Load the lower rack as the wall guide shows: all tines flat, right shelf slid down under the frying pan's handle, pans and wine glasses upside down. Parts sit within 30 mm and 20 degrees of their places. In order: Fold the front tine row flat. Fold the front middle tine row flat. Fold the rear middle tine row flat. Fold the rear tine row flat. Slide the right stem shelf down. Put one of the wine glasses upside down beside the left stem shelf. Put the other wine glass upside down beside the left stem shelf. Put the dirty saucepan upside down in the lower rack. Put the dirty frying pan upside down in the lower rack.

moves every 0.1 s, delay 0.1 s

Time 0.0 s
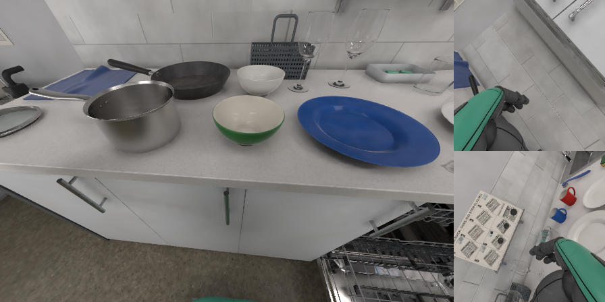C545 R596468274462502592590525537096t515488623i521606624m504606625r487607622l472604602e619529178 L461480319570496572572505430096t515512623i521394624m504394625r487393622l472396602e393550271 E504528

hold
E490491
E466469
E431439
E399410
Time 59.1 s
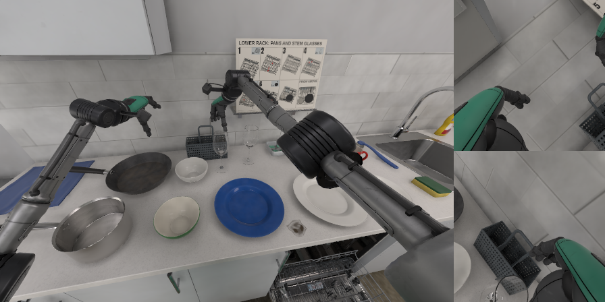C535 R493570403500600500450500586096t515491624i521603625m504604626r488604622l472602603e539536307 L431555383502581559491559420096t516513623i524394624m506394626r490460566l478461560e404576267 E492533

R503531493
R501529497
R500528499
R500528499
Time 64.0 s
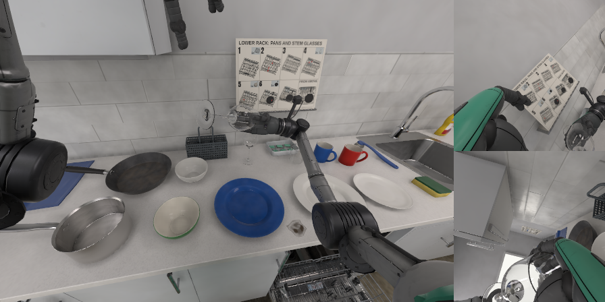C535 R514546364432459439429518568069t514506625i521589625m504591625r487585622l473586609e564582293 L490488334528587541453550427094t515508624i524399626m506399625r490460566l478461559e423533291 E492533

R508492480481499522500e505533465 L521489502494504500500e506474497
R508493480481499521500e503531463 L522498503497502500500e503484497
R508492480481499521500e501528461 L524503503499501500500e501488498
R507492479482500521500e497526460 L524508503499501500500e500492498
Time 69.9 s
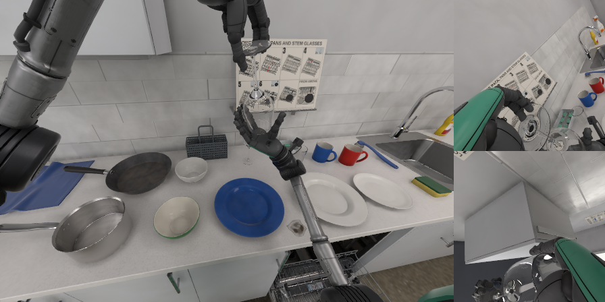C535 R522537349475406476421506561096t516488623i522606624m504606626r487606622l472603603e562605263 L512502339530590530447542427049t515485624i524416625m506425625r490458556l478458551e425528291 E492533

Rt501500500
Rt500500501
hold
Lt502483498m500506498r500499500
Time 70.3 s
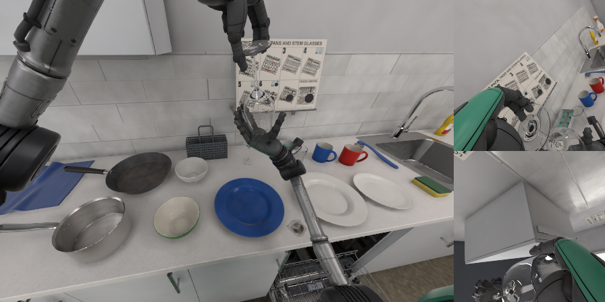C535 R522537349475406476421506561096t516487623i522606624m504606626r487606622l473602604e562605263 L512502339530590530447542427049t515485624i524416625m506425625r490458556l478458551e425528291 E492533

R501503500
R505517504
R509534509
R512544511
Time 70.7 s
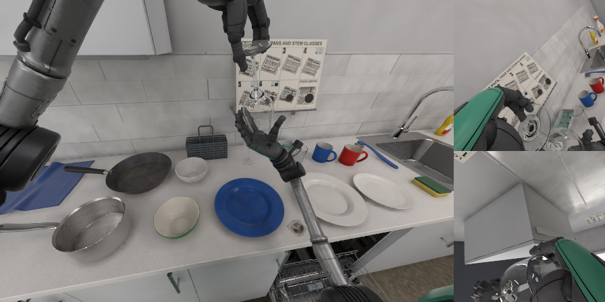C535 R524541350475406476421506561096t516488623i522606624m504606626r487606622l473602604e562605263 L512502339530590530447542427049t515485624i524416625m506425624r490457556l478458551e425528291 E492533

R515543512
R529531512
R546517513 L496499498500499501500
R558506514501501499500 L476501494497495502500
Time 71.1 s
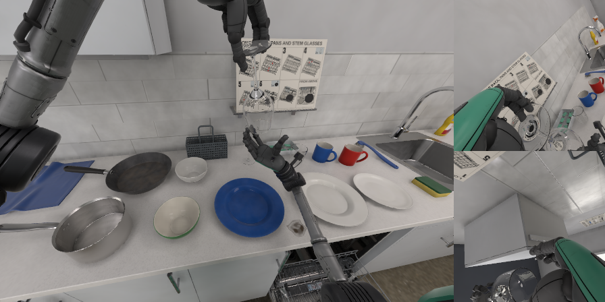C535 R533556355475406477421506561096t516488623i522606624m504606626r487607622l473602603e563605265 L512502339530590530447542426049t515485624i524416625m506425624r490457556l478458551e425528290 E492533

R560502515501503498500e519488517 L454503489494491504500
R544502516500508490500e520489511 L440505487492488505500
R523504516498514481500 L437505487491488506500
R508506516498520474500 L437504487490488506500
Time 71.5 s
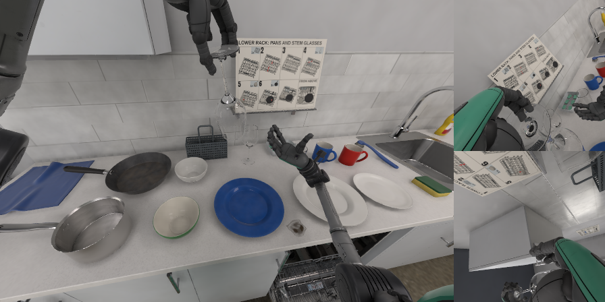C535 R553559361464409479427513567096t516488623i522606624m504606626r487607622l473602603e571600271 L494504335521594526455533417049t515485624i524416625m506425624r490457556l478458551e416528287 E492533

R502508515498523471500 L439505486490488507500
R499508515498523470500 L439504486491488507500e467494477
R497507515497523469500 L439505486491488507500e462487469
R496507515497524469500 L438505487491488507500e462484464
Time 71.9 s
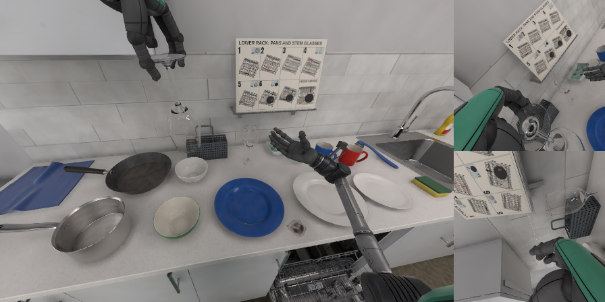C535 R553563369427431498461538584096t516488623i522606624m504606626r487607622l473603603e581599266 L468507330510598517468519407049t515485624i524416625m506425624r490457556l478458551e403527280 E492533

R494507515497524469500 L442504487491489506500e468483464
R494507515497524469500 L462502491494493504500e480489475
R494507515497523470500
R494507513498521472500e534474497 L500500501
